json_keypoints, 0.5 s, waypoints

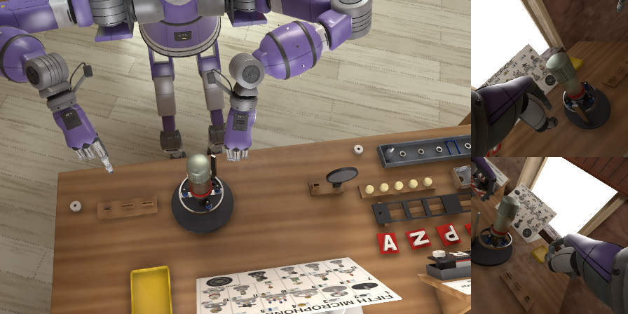R 468 -251 242, 20 7 -98, 92 33 21, 0, tips 33 78 95, 29 109 121, 5 40 64, -10 38 59. L 492 81 209, 0 0 -100, -96 27 0, 8, tips 15 -30 124, 15 -64 125, 7 -44 74, -10 -41 66. Base. Camera 988 -22 1147, -45 10 -89, 17 99 3
{"right": {"points": [444.1, -258.4, 359.6, 458.8, -253.9, 240.2, 477.2, -247.3, 244.4], "thumb": [33.1, 77.8, 94.6], "index": [28.7, 109.4, 121.2], "middle": [5.2, 40.5, 64.1], "ring": [-10.4, 37.7, 59.2]}, "left": {"points": [492.1, 81.4, 329.0, 478.8, 85.3, 209.0, 506.2, 77.5, 209.0], "thumb": [15.2, -30.1, 124.3], "index": [15.4, -63.6, 125.1], "middle": [6.6, -43.6, 74.1], "ring": [-10.1, -40.6, 65.8]}, "base": [0.0, 0.0, 0.000]}

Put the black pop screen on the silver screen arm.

{"right": {"thumb": [33.2, 77.8, 94.8], "index": [28.7, 109.9, 121.4], "middle": [5.2, 40.1, 64.1], "ring": [-10.4, 37.1, 60.0]}, "left": {"points": [492.1, 81.3, 328.8, 436.6, 97.2, 208.7, 548.2, 65.5, 209.0], "thumb": [14.8, 11.9, 123.1], "index": [21.9, -105.8, 124.3], "middle": [3.3, -101.5, 126.2], "ring": [-10.2, -40.8, 65.7]}, "base": [0.2, 0.0, 0.000]}
